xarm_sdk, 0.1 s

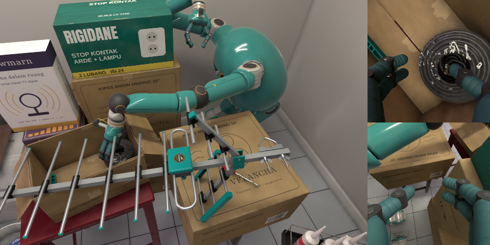R 310 85 307, 21 70 -68, 98 -17 13, 39, tips 0 -29 145, 12 27 146, -12 27 147. L 752 436 93, 32 9 -94, -48 -85 -24, 60, tips 0 39 145, 12 -38 146, -12 -38 146. Camera 611 1052 865, -16 -66 -73, -97 24 0
right.set_servo_cartesian([309.9, 84.9, 307.5, 169.2, -45.9, 87.9])
right.set_gripper_position(264)
right.move_thumb(0.0, -29.0, 145.2)
right.move_index(11.5, 27.4, 146.3)
right.move_middle(-11.5, 27.2, 146.7)
left.set_servo_cartesian([752.4, 436.2, 93.1, -165.5, -12.9, -32.7])
left.set_gripper_position(402)
left.move_thumb(0.0, 38.7, 144.9)
left.move_index(11.5, -37.9, 146.4)
left.move_middle(-11.5, -38.0, 146.4)

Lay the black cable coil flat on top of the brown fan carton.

right.set_servo_cartesian([310.1, 84.8, 307.3, 169.2, -45.9, 87.9])
right.move_thumb(0.0, -29.2, 145.1)
right.move_index(11.5, 27.6, 146.3)
right.move_middle(-11.5, 27.5, 146.7)
left.set_servo_cartesian([754.0, 440.7, 72.8, -165.7, -13.1, -33.1])
left.move_thumb(0.0, 38.9, 144.9)
left.move_index(11.5, -38.3, 146.4)
left.move_middle(-11.5, -37.8, 146.2)
